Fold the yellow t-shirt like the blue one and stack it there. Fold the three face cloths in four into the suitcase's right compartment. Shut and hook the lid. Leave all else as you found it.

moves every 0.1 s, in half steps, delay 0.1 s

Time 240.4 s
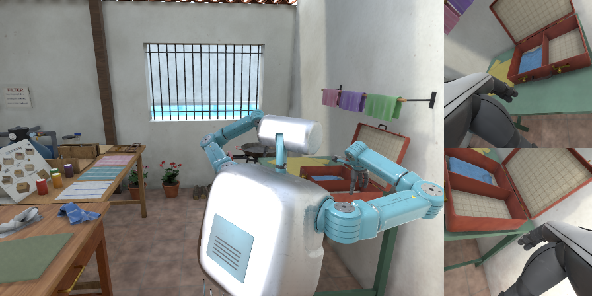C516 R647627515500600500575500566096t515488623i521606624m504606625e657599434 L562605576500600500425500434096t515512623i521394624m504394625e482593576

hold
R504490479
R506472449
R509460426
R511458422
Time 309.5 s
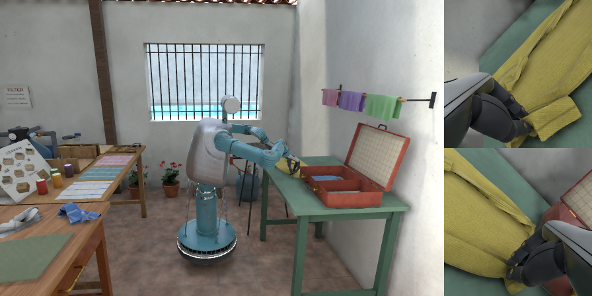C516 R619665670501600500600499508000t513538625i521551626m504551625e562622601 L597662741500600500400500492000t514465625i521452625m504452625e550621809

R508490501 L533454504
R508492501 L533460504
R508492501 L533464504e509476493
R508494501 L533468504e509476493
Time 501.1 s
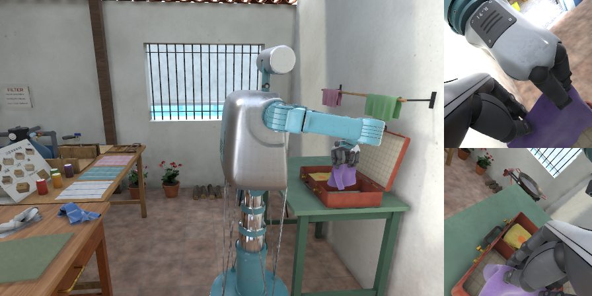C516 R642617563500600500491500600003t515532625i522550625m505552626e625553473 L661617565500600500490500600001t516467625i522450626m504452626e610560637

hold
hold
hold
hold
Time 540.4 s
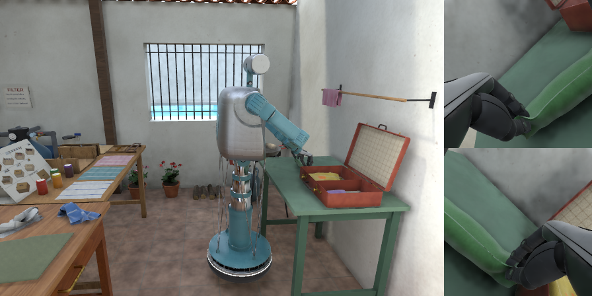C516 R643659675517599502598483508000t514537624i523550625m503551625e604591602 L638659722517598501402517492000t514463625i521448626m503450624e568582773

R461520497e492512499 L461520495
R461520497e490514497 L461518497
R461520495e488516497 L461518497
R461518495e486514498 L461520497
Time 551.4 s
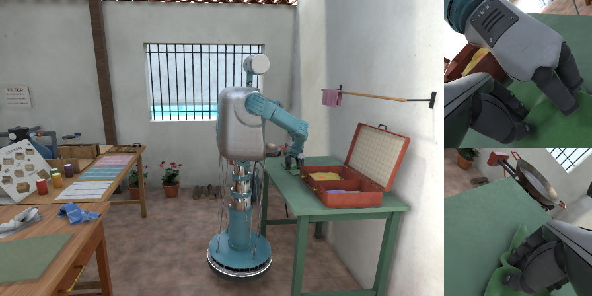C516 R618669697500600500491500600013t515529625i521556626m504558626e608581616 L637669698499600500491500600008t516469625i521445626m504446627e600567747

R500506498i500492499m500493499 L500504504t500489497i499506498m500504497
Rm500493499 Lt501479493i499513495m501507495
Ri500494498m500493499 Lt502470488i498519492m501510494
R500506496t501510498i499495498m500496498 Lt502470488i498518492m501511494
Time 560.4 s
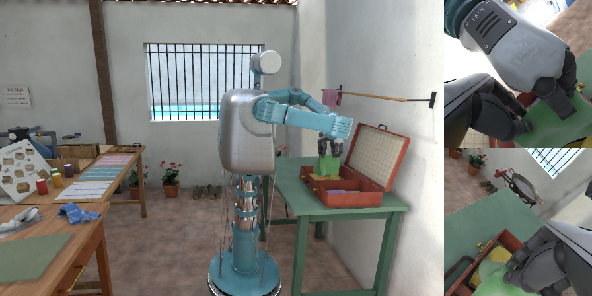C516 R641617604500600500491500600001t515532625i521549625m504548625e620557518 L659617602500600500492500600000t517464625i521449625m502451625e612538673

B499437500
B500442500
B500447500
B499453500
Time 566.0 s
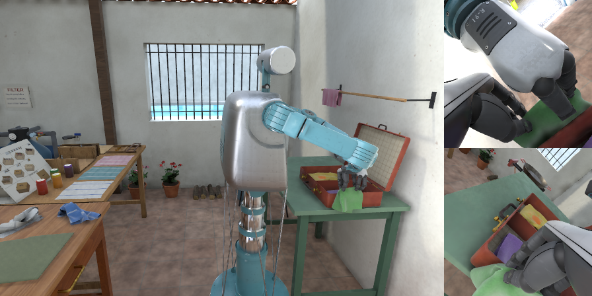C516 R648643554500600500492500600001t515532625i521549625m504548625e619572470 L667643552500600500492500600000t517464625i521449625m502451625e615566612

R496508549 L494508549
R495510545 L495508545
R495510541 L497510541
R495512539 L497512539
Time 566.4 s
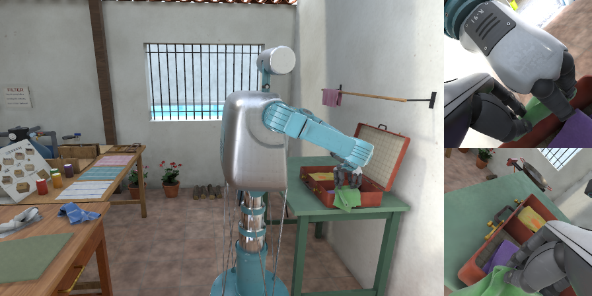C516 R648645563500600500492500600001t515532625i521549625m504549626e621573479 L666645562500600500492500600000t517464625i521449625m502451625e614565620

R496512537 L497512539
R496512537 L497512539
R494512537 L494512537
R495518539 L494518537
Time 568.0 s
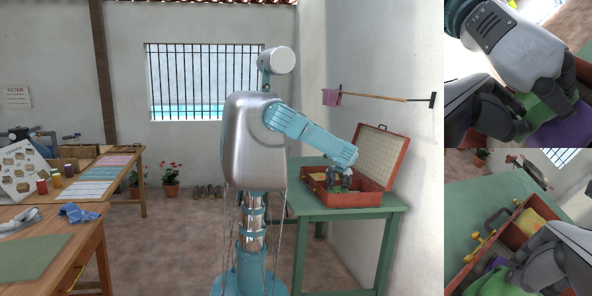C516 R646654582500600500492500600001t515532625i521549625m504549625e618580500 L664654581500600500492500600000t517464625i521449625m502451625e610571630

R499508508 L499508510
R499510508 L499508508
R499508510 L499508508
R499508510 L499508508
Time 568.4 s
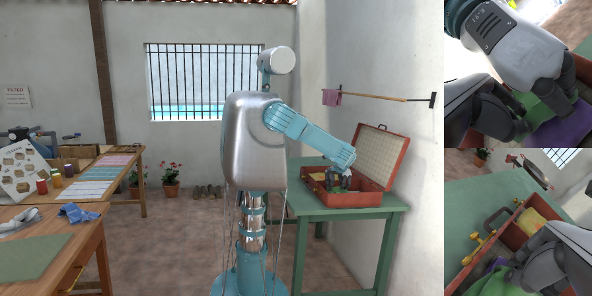C516 R646656584500600500492500600001t515532625i521549625m504549625e617581503 L664656582500600500492500600000t517464625i521449625m502451625e609572631

R499508508 L499508510
R499508508 L499508510
R501508508 L499508508
R501508508 L499508508
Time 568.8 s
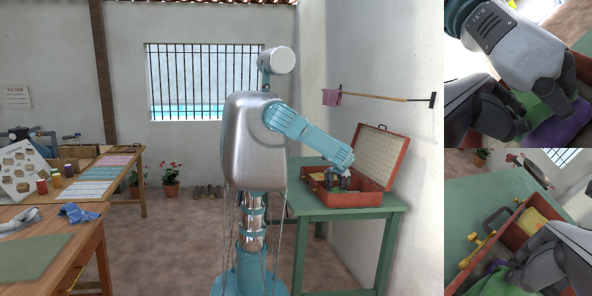C516 R646658586500600500492500600001t515532625i521549625m504549625e615582506 L664657584500600500492500600000t517464625i521449625m502451625e609573631

R499508508 L499508508
R497508508 L499508508
R499510508 L499510508
R499510508 L499510508
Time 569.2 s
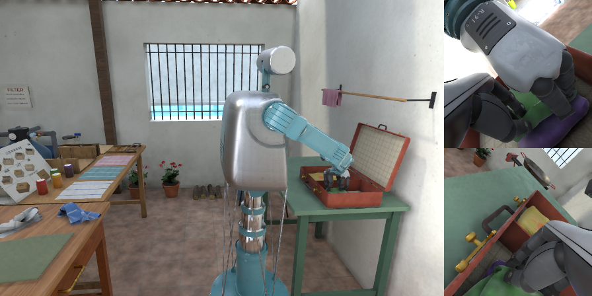C516 R646659587500600500492500600001t515532625i521549625m504549626e614583509 L664659586500600500492500600000t517464625i521449625m502451625e608575631

R499510508 L499510508
R499510508 L499508506
L500506504
hold
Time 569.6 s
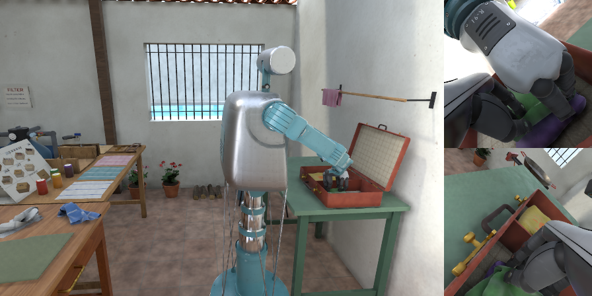C516 R646661589500600500492500600001t515532625i521549625m504549626e612584513 L664661587500600500492500600000t517464625i521449625m502451625e608576630

hold
hold
R500500502t503528489i498482491m501491495 L500498502t502472488i498517492m502508496
R500498502t502518494i499495498m500500498 L500496504t500483493i499507496m502500498
R500496502t501503498i500508500m500510499 L501496506t499499499i500493500m501490500
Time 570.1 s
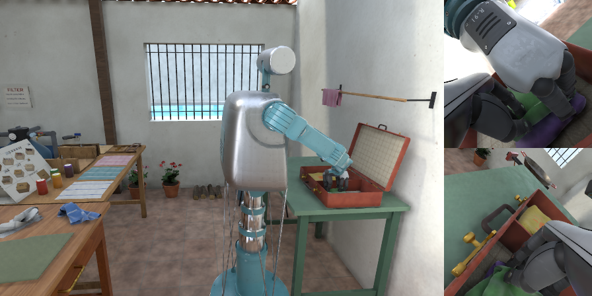C516 R646661589500600500492500600001t515532625i521549625m504549626e612584513 L664661588500600500492500600000t516464625i521449625m502451625e608576630

R500496502t501496500i500514501m500511499 L501496506t499507500i500487500m501487501
R500496502t500494500i500515500m501514500 L499496504t499510500i500488499m501486500
R500496500t500494501i500512499m500509501 L499496504i500489499m501492500
R500496500t500495501i500504499m500504501 L499496504t500503500i500493500
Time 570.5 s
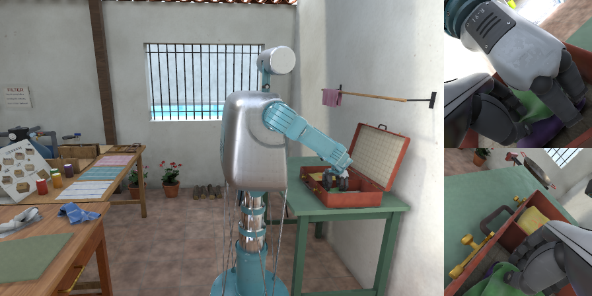C516 R646660590500600500492500600016t515530624i521563626m504561625e613584513 L664660589500600500492500600017t515469624i521438625m504438625e607575631

R500496500t500498500i500499499 L500496504i500499500
Rt501500500i500498500 Lt500497500i500498501
Rt500501500 L500498500t500493499i500501500m500501500
Rt500501500 Lt501489498i500504499m500503499
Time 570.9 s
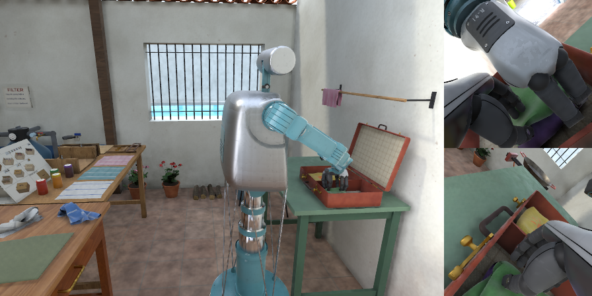C516 R646659589500600500492500600024t515527624i521566625m504566626e613583512 L664659590500600500492500600024t515472624i521432625m504434625e607575632

Lt501488497i500507499m500504499
Lt501492498i500505499
Lt500498500i500501500
R500500502 Lt499502501
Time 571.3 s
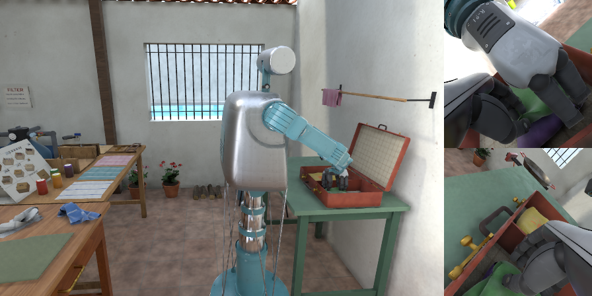C516 R646659589500600500492500600023t515528624i521566625m504565626e613583512 L664659589500600500492500600007t516460622i521437624m504438624e607575632

R498498502 Lt499504502i500498501m500500501
Lt499504501
hold
hold
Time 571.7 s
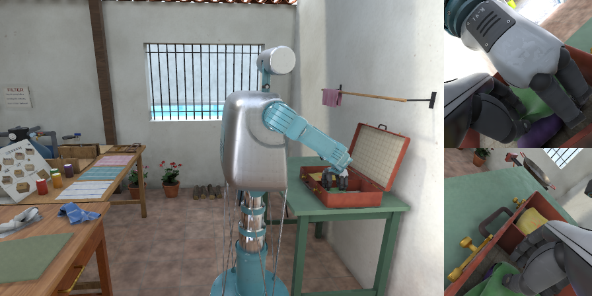C516 R645659590500600500492500600023t515528624i521566625m504565626e613583512 L664659589500600500492500600011t515463623i521436625m504438625e607575632

R502494500e508490497 L500492500t500501501
R500484500e513484492 L500484500t500501501i500499500
R500474500 L500474500
R500464500 L500464500500498502500t500507500m500497500
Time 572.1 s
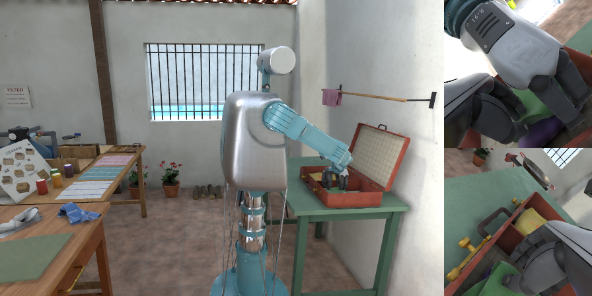C516 R646658590500600500492500600023t515528624i521566625m504565626e614581511 L664658589500600500492500600013t515465624i521435625m504438625e608574634

R500454500 L500454500
R498444500 L502444502500500500500
R500438498e517478474 L500436500
R500436500 L500436500
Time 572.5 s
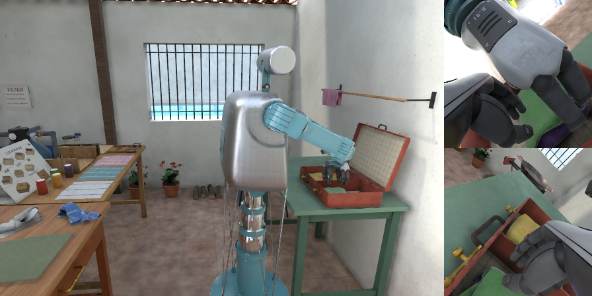C516 R645648590500600500492500600023t515528624i521566625m504565626e618576507 L664648589500600500491500600021t515471624i521435625m504435625e608567639

R500458500 L500460500
L500486500
hold
hold
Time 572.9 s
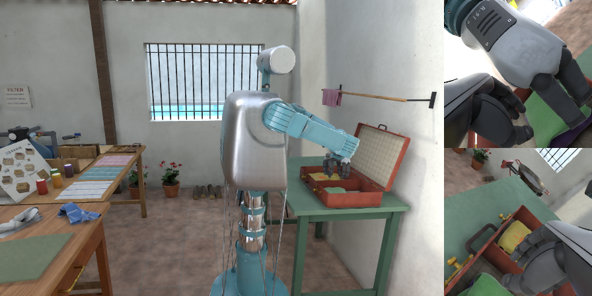C516 R645639590500600500492500600023t515528624i521566625m504565626e620573504 L664640589500600500491500600022t515472624i521435625m504435625e608561642

R495486478502512498500t500497500i500503500m500503500 L496486519498486498500t500503500i500497500m500496500
R489474457506526497500t500492500i500508500m500509500 L492474535494474497500t500509500i500491500m500491500
R485468445508532499500t500487500i500513500m500513500 L491466541492468497500t500514500i500486500m500486500
R483468446508532501500t500489500i500511500m500511500 L489468540492466497500
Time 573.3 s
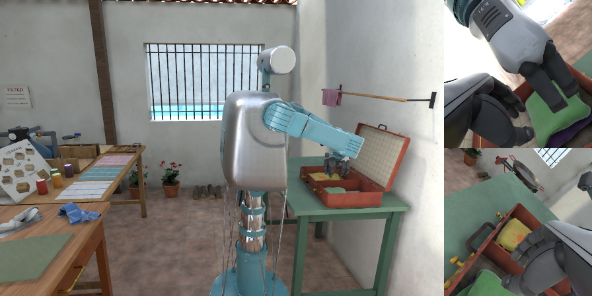C516 R645637585502600502501498600029t515525624i521569625m504569626e622571495 L663637593501600498482502598029t515475624i521431625m504431625e605558648

R483468448508534501500 L491468541494466497500
R483468448508534499500 L491468541494468497500
R483470448508532499500 L489468542492468497500
R485470447508532499500 L489468542492468497500
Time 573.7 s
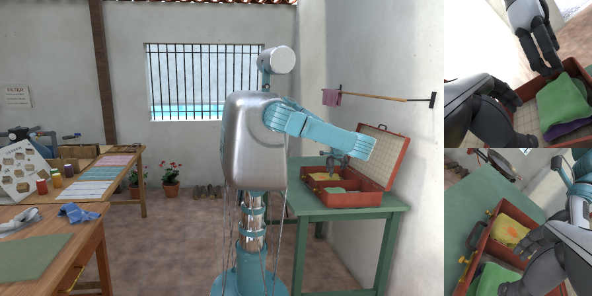C516 R641630574504600507525492597051t515514624i521580625m504580626e623569478 L662630601505600494459508591051t515486624i521420625m504420625e598551660

R485470447508534499500 L491468541492468499500
R486470451508532499500 L491470537494470499500
R492482471504520501500 L493482523496480499500
R499494490 L497494508
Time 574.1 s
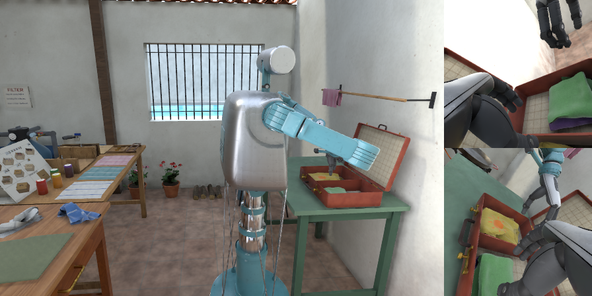C516 R638623564507599512547486587051t515514624i521580625m504580626e617572464 L660623610508599490439513578051t515486624i521420625m504420625e590544668

R502500500
hold
R500502502500498500500t500504500i500497500m500496499 L501502496502502500500t500497500i500503500m500503500
R507516521496488500500t500506500i500495500m500494499 L506516485504512501500t500494500i500505500m500505500
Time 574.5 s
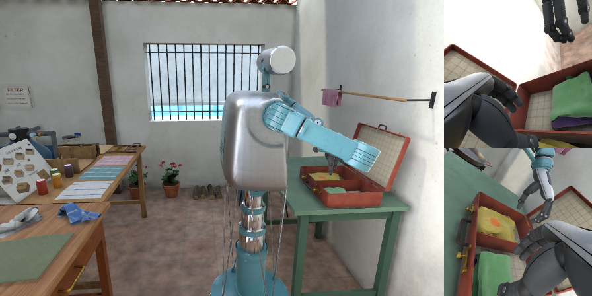C516 R638623562507599512549486586051t515514624i521580625m504580626e617572463 L659623611509599489436514576051t515486624i521420625m504420625e589543669

R515532540492476501500i500495500m500495500 L513530472506524503500m500505500
R518538550490470503500t500505500i500495500m500495500 L514540466509530505500t500496500i500504500m500505500
R518538550490470503500t500504500i500495500m500495500 L514538464509530505500t500496500i500504500m500505500
R518538550490470501500t500501500i500499500m500499500 L512538464509530505500i500504500
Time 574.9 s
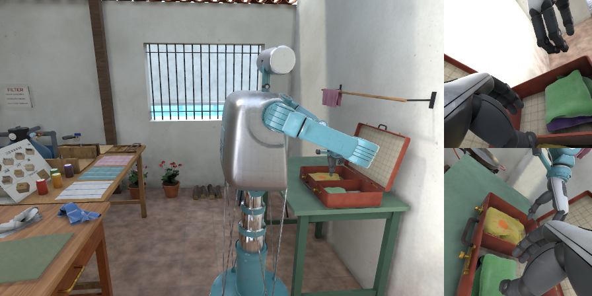C516 R640628569504600508537491593039t515520624i521574625m504574625e620570471 L661628606506600492448509585040t515481624i521425625m504426625e594548664

R518538550492472501500t501507498i500495499m500498499 L514538464509530505500t500501500i500499500m499500500
R520538552492472503500t500502500i500499500m500499500 L514540464508530503500t501494499i500504499m500502499
R518538550492472503500t500504500i500497500m500498500 L514540464508528503500t500499500i500501500m500501500
R511548541494472501500t501510498i500494499m500496499 L508550469504526501500t500496500i500502500m500502500
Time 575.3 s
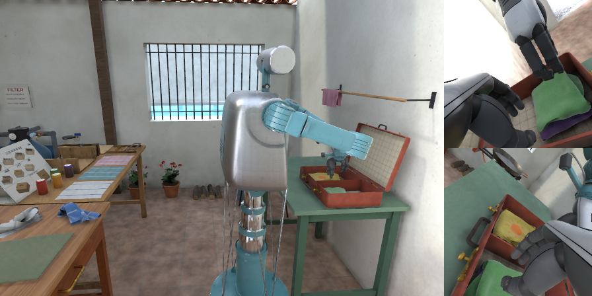C516 R644636579501600502516498599030t516525624i521570625m504571625e623569488 L664636599501600498468502595035t515478624i521428625m504429625e603556653

R506560532498474498500t500499500i500501500m500500501 L505560475502524500500t501488498i500507499m500504499
R505568528500476498500m500501501 L501568478500524500500t500499500i500500501m500500501
R505564526502478498500i500504501 L503564477500522500500t500504501m500498501
R502542516500486498500m500501500 L500542486i500497501
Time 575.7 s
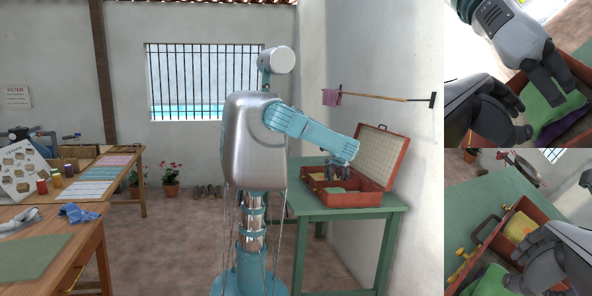C516 R646648587500600500497500600028t515526624i521569625m504569625e619577503 L665648593500600500486500599022t516470623i521433625m504432625e607567641

L501514496502504498500m500499500
hold
hold
L500500500
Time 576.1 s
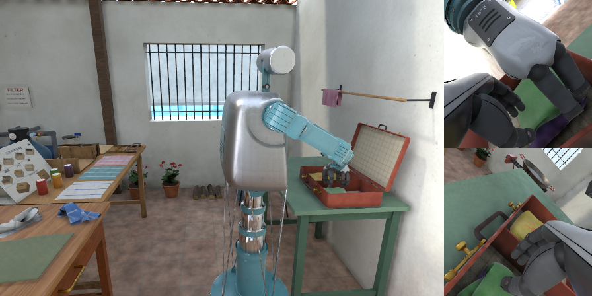C516 R646653589501600500491501600031t515524624i521571625m504570625e616580509 L665653591500600500492500600032t515476625i521430626m504430626e608571635

hold
R500504500 L500502500
R500508500 L500508500
R500510500 L500512500
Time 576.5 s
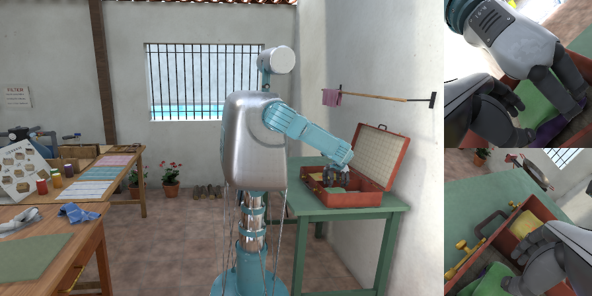C516 R646654589501600499491501600031t515524624i521571625m504570625e616580509 L665654591501600500492500600032t515477625i521430626m504430625e608571635

R500510500 L500512500
R500510500 L498512500500500502500
R500510500 L498512500
R500512500500500502500 L500512500
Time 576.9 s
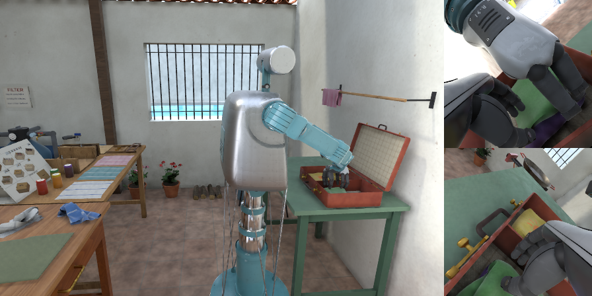C516 R646656589501600499491501600031t515524624i521571625m504570625e615581510 L665656591500600500492500600032t515477625i521430626m504430625e608573634

R500512500 L500512500
R500512500 L500512500
R500510500 L500512500
R500510500 L500512500
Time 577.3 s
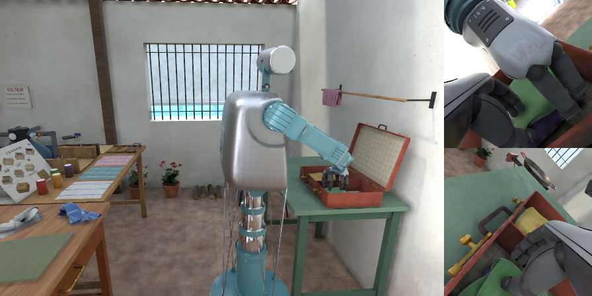C516 R646659589500600500491500600031t515524624i521571625m504570625e613583512 L665659591500600500492500600032t515477625i521430626m504430625e608575631

R500510500 L500512500
R500512500 L500512500
R500512500 L500512500
R500512500502500500500 L500512500
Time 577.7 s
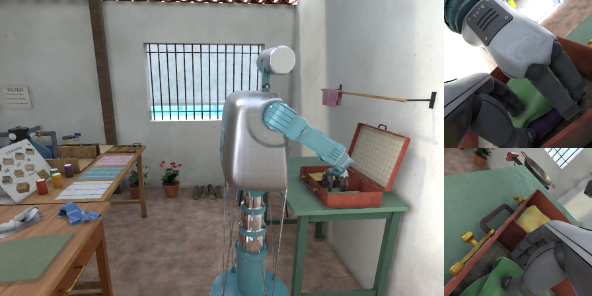C516 R646661589500600500491500600031t515524624i521571625m504570625e612584514 L665661591500600500492500600032t515477625i521430626m504430625e607577629

R500508500 L500510500i500499500
Rt500499501
hold
L500502500
Rt500499500
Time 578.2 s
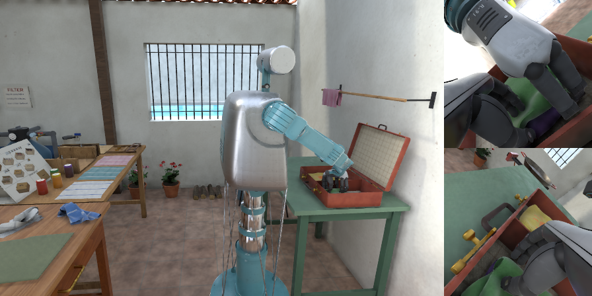C516 R646662589500600501491499600032t515524625i521571625m504570625e611584515 L665663591500600500492500600032t515477625i521430625m504430625e607578627

Rt500506500i500495500m500495500 Lt500494500i500505500m500505500
R502502498 L501500496
R501502496t500506500i500494500m500495500 L501500494t500494500i500505500m500505500
R501500496t500506500i500494500m500495500 L501500496t500495500i500505500m500506500
R500500496t500506500i500494500m500495500 L501500496t500495500i500505500m500505500
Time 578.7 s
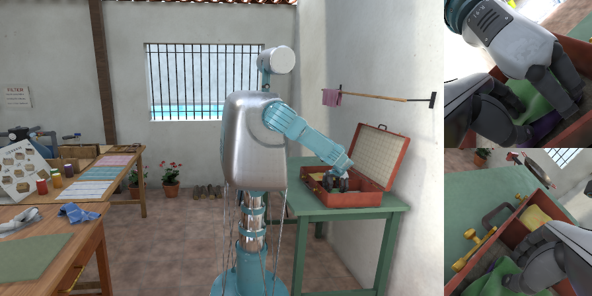C516 R646662588500600500491500600023t515528625i521566626m504566625e611584514 L665662590500600500492500600021t516471625i521435625m504435625e607578627

R500502496t500507500i500494500m500494500 L501500496t499495500i500506500m500506500
R501502496t500508499i500493500m500494500 L501500496t499495500i500506500m500506500
R501502496t500509499i500492499m500494499 L501502494t500495500i500506500m500506500
R500502496t500504499i500491499m500493499 L501502494t500494500i500507500m500506500
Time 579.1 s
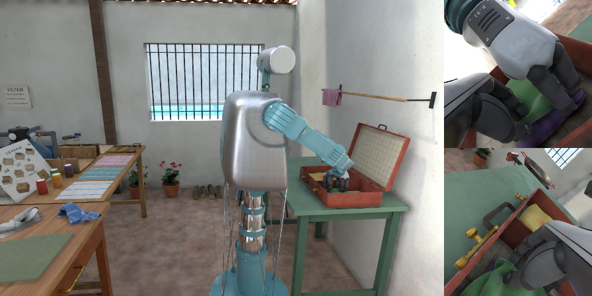C516 R646662588500600500491500600014t515532626i521561627m504560626e612585513 L665662589500600500492500600010t515466625i521440626m504442626e608578626

R500502496i500491499m500493499 L499502494t500494499i500508499m500506499
R499502494i500491499m500493499 L499500494t500493499i500509498m500506499
R501502494i500491498m500493499 L501500494t500496499i500508498m500507499
Rm500493499 Lt500495499i499503499m500502499
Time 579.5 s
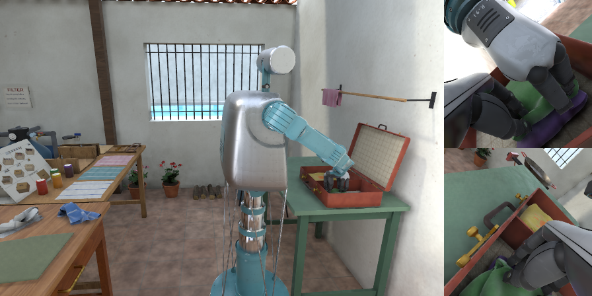C516 R646662587500600501491499600007t515532626i521554627m504555626e612585512 L665662588500600500491500600002t515464626i522446626m504447626e608578626

Rt500505499i499496499m501497499 L500502496t501483494i498510496m501505497
R498502498t501516495i498490496m501495497 Lt502472489i498516493m501507495
Rt502526491i498483493m501492495 Lt504466485i498521490m501510494
Rt503533487i498480491m501489494 Li498520491
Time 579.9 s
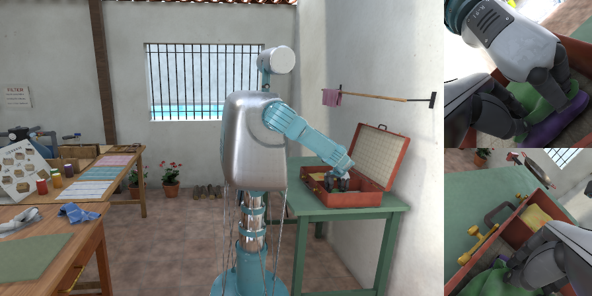C516 R647662587500600501491499600003t515532625i521550625m504552626e612585511 L665662588500600500492500600000t515463625i521448626m504449626e608578625

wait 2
Lt504468486
hold
Rt503532486i498480490 L502500500
R498498502 L502496498
R498494502 L502492498
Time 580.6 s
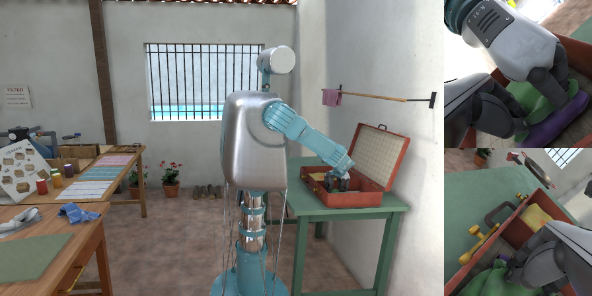C516 R647662586500600500491500600001t515534625i521549625m505551625e612585511 L665662588499600500492500600000t514463625i520448626m504449625e608578625

R498488502 L500490498
R500484502e513488490 L500486498
R498480502 L502480500
R498476502 L502474500
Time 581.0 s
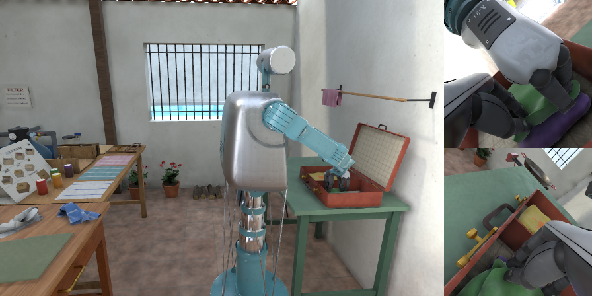C516 R646660587500600500491500600001t515534625i521550625m505551625e614583510 L665660587500600500492500600000t514462625i520448626m504449625e608576628

R500470502 L500470500
R500466502 L500468498
R500464502 L500464500
R500472500 L500470500
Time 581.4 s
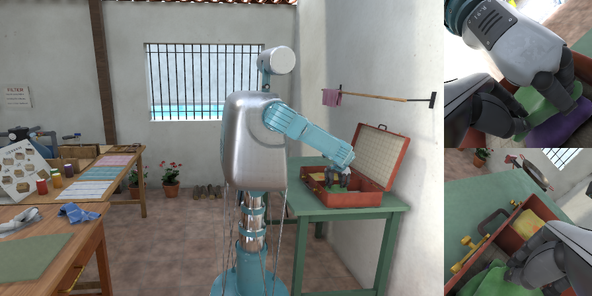C516 R646654587500600500491500600001t515534625i521550626m505551625e616580507 L665654587500600501492499600000t514462625i520448626m504449625e609572633

R500486500 L500486500
R498496500
hold
R500500500
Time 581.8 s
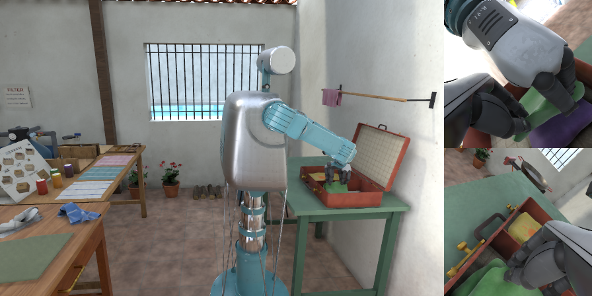C516 R646650587500600500491500600001t515534625i521550626m505551625e618579505 L665650587500600500491500600000t514462625i520448626m504449625e609569635

R500498500 L500498500
R499488494 L501488494
R503476488 L503476488
R502470484 L502470484
R502468484498502500500 L502468486
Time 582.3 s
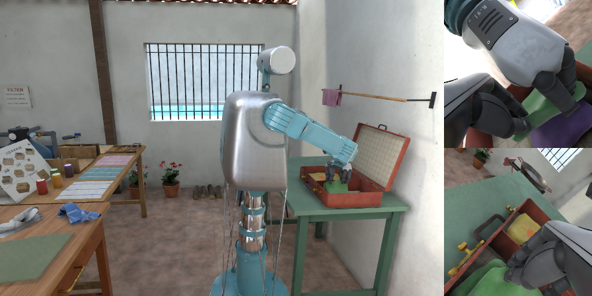C516 R647648586500600500491500600001t515535625i521550626m505551625e619577503 L665648585500600500492500600000t514462625i520448626m504449625e609567635

R502470484 L502468486
R502470486e513476478 L502466486
R500466484e513474476 L502466484498500500500
R502462484e511476476 L502462484
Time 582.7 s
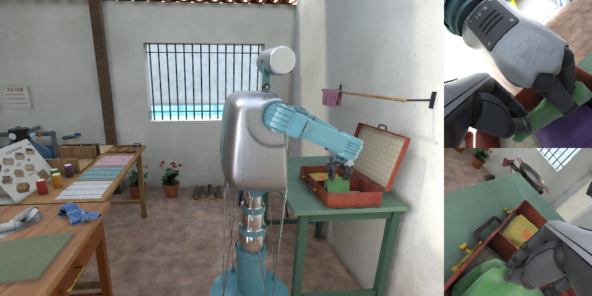C516 R647641583500600500492500600001t515535625i521550626m505551625e622573497 L666641582500600500492500600000t514462625i520448626m504449625e610563636

R502460484e509478477 L502462484
R500462484e509478477 L502460486
R500462486e509478479 L502462484
R500462486e507478479 L502460486
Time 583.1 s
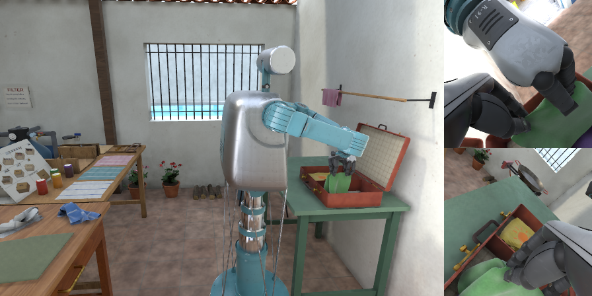C516 R647633579500600500492500600001t515535625i521550626m505551625e624568492 L666633579500600500492500600000t514462625i520448626m504449625e611558637

R496458497e507476489 L496460497
R491456509 L491458511
R488456520 L488458520
R487458522 L488456520
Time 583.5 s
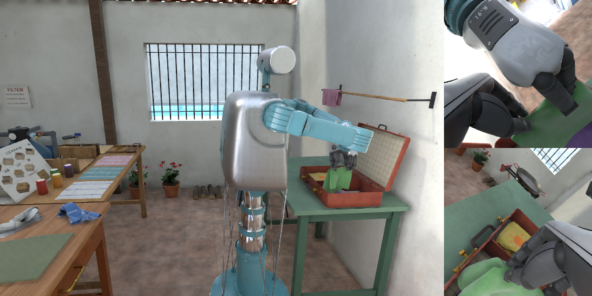C516 R646624578500600500492500600001t515535625i521550626m505551625e625563489 L665624578500600500491500600000t514462625i520448626m504449625e611552640

R488458520 L488456518
R488460518 L488458518
R491472511 L494474513
L499492504500500500500
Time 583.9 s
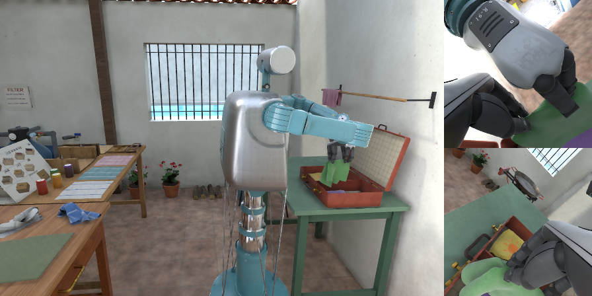C516 R644615583500600500492500600001t515535625i521550626m505551625e626559492 L663615582500600500491500600000t514462625i520448626m504449625e609546646

hold
hold
L500498500
hold
